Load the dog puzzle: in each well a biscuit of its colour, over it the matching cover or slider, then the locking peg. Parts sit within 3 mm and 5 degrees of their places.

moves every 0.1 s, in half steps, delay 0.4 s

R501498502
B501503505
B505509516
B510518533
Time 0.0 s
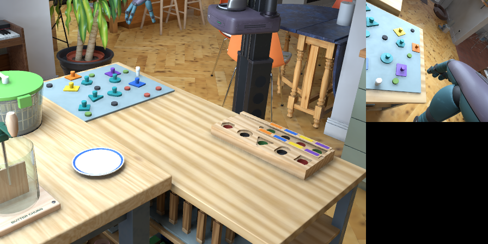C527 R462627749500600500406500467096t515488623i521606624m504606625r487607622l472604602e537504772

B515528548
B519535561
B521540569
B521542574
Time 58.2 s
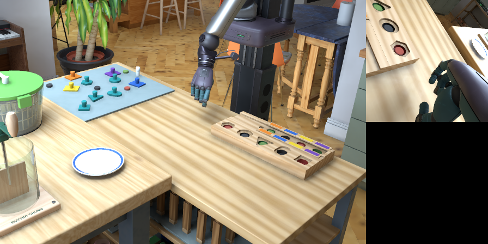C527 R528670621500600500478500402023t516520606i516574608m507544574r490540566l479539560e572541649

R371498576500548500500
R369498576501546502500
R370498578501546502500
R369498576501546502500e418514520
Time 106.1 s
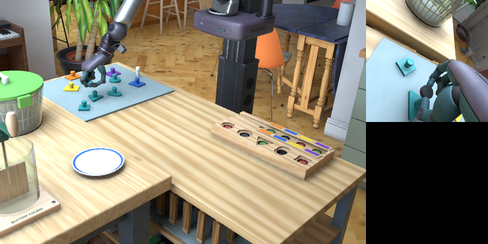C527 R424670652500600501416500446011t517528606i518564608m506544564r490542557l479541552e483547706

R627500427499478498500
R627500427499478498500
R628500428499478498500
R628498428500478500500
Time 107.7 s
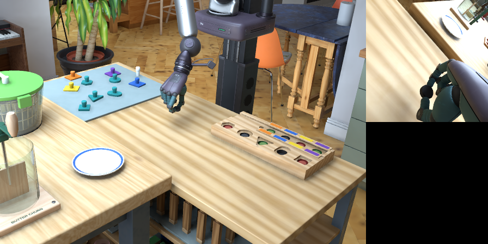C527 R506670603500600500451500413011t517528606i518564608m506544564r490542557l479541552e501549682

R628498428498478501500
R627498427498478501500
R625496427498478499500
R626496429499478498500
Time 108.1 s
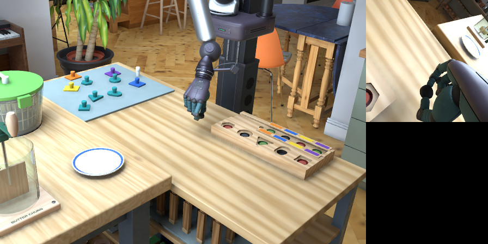C527 R526670591500600500462500407011t517528606i518564608m506544564r490542557l479541552e511553673

R626498429500480500500
R628498428500480500500e570570460
R628500428498478501500e571578464
R626500429498478499500e574586468
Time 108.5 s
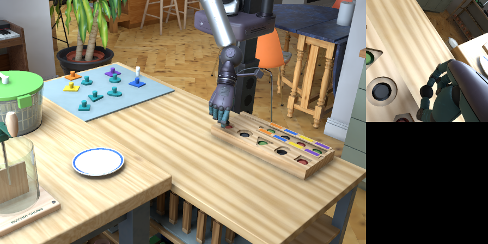C527 R547670578499600500474500403011t517528606i518564608m506544564r490542557l479541552e523559665

R619508433498480499500e583594471
R610520438498482501500e594602479
R583534455498486501500
R553544473498490501500
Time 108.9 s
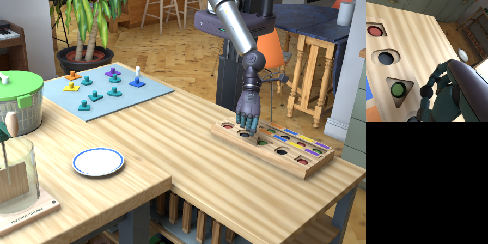C527 R568670566500600500486500401011t517528606i518564608m506544564r490542557l479541552e534569659

R524538489t501502499i500495498
hold
hold
hold
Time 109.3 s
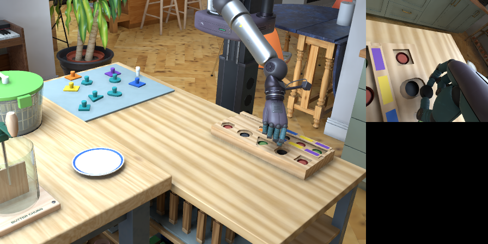C527 R586673555500600500497500400011t517528606i518564608m506544564r490542557l479541552e547584655

hold
hold
hold
R497498505
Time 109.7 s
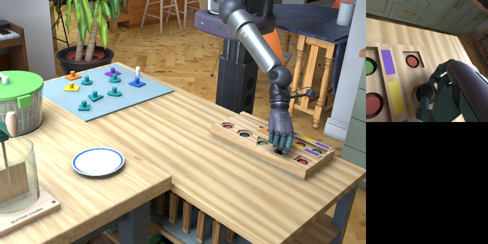C527 R589678553500600500499500400010t519529606i518564608m506544564r490542557l479541552e552590655

hold
hold
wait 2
R499496504
hold
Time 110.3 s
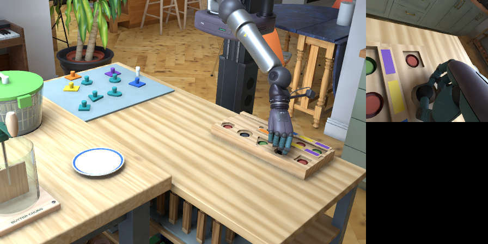C527 R589678554500600499499499400010t519529606i518564608m506544564r490542557l479541552e551590655

R497496505
Rt499501499
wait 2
Ri500496499
Rt500501500i500499500
Rt500499500i500501500
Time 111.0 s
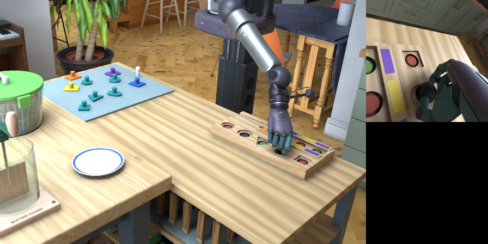C527 R589678554500600499499499400010t519529606i518564608m506544564r490542557l479541552e551590655

Rt500497500i500503500
Rt500494501i500505499
Rt499492500i499508499m500499505r500500503l500500502
Rt499495500i499506500m500500506r500499504l500499503
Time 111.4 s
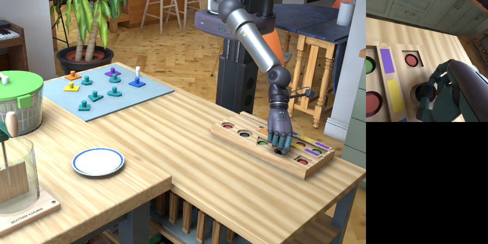C527 R589678554500600499499499400011t518528606i518564608m506544564r490542557l479541552e551590655

Rt499498499m500500506r500499503
R501492504t499501500m500500506r500498504l501498503
R499474504l501498503
R495450505r500499503
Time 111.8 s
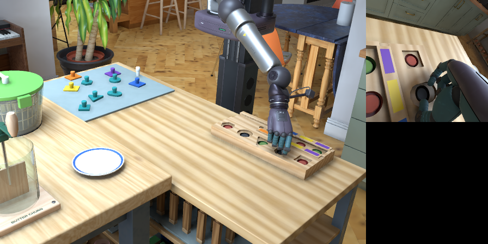C527 R589678554500600499499499400019t518523607i517569607m506544565r490542558l479541553e551590655

R483422515r500500502l500500502
R467406530e440412510
R437418552r500501502
R416444572l500501501
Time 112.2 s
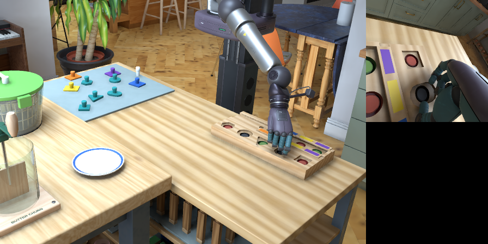C527 R589677554500600499499499400022t517521606i517573608m506544573r490540563l479539557e551589655

R405472579502500499500
R414488575e424434533
R442496553m500500501e448464522
hold
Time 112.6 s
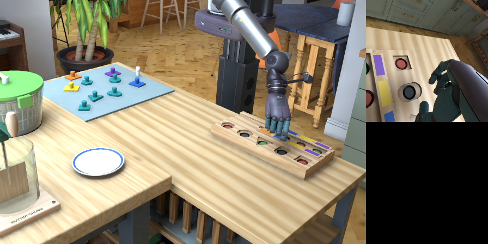C527 R584664557500600499499499400022t516521607i517573608m506544574r491540565l479538559e542576656

hold
hold
hold
Rt500499501i500501502
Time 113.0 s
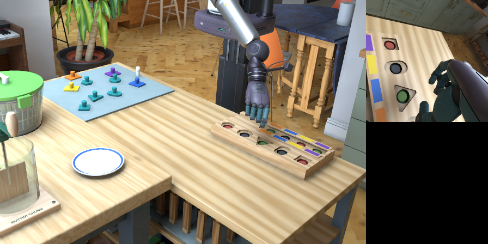C527 R570661568500600499499499400022t516522607i517573608m506544574r491540566l479539559e529563662

Rt501495508i500507510m500501511
Rt501484516i501520517m499509532
Rt502473516i505528514m499537547
Rt499472509i507523506m500559539
Rt498481501i503511499m501546519
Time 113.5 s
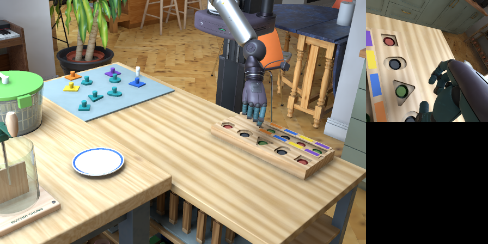C527 R569661569500600500499500400022t516521607i516573608m506544575r491540566l479539559e528562662

Rt497492498i503504499m501529502
Rm501512499
hold
R497498505t500508501i501494501m500493500
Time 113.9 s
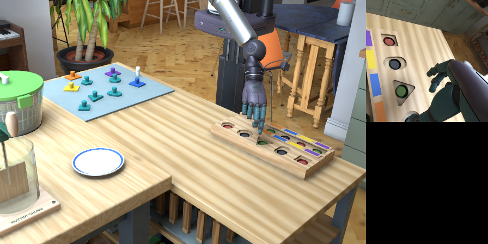C527 R569661569500600500499500400077t518496625i520602625m505575622r491540566l479539559e528562662

R481498515500504500500t500518501i500488501m500488500
R461498531500508500500t500517501i500486501m500488500
R433496553500516500500t500514500i500488500m500488500
R411496571500520500500t500515500i500488500m500488500e462446535
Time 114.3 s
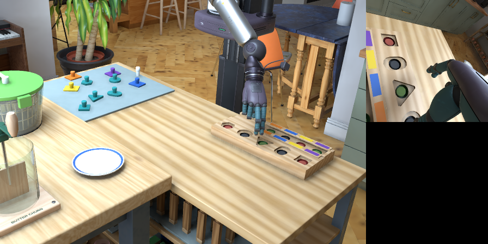C527 R569661569500600500499500400096t515488623i523606624m506605625r491540566l479539559e528562662

R394496584500524500500t500516500i500489500m500488500e454440543
R386498593500526500500i500488500m500488500e449444549
R383498596500528500500t500503500i500488500m500489500e448448551
R381500596500528500500t500501500i500495500m500495500e444454554
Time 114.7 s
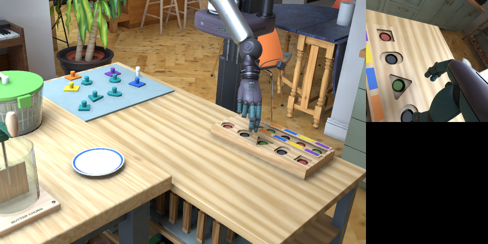C527 R564661573500600500495500400070t515506624i523591626m506591625r491540566l479539559e526559664

R381498596500528500500t500501500i500495500m500496500e442462555
R381500596500528500500t500503500i500499500m500499500r500500499
R381500596502528499500t500501500i500498500m500498500r499500500
R381498596502528499500t500502500i500498500m500498500
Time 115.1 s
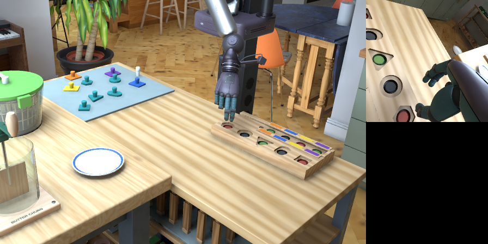C527 R546661587500600500481500402040t515521624i523577626m506576625r491540566l479539559e518549672

R380498594500528500500t499500500i500499500m500499500
R380498594500528500500
R383500596500528500500t500499500
R381498596501528502500
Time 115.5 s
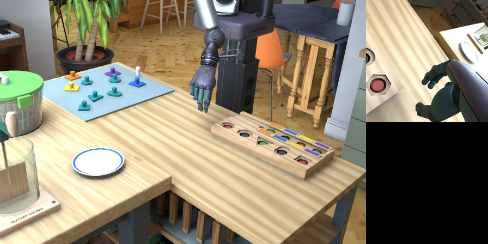C527 R527661602500600499466499406036t515522624i523573626m506573625r490540566l479539559e508543681

R381498596501528502500
R380498594500528500500
R380500594500528500500e467486569
R381500596500528500500
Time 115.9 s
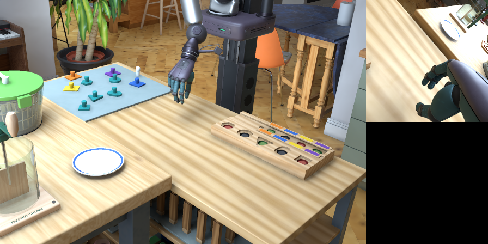C527 R507661617500600499451500413034t515522624i523572626m506572625r490540566l479539559e499539693

R381498596502528499500
R383498596502528499500
R382498594500528500500
R382500594500528500500
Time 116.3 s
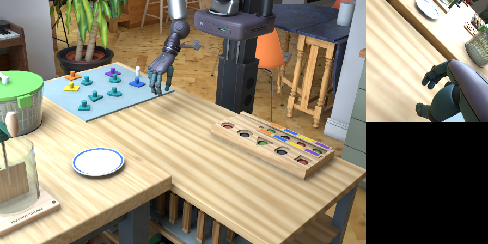C527 R488661632500600499438500422035t515521624i523572626m506572625r490540566l479539559e491537705

R380502594500528500500e482498557
R382504594500526500500e484502548
R391518587501526502500e476516542
R403534578501522502500e467534538
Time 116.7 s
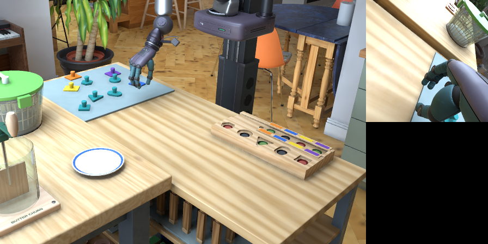C527 R469661647500600500426500432035t515521624i523572626m506572625r490540566l479539559e487535716

R431550558500516500500e460550527
R459556534500510500500
R483542515
R497524505
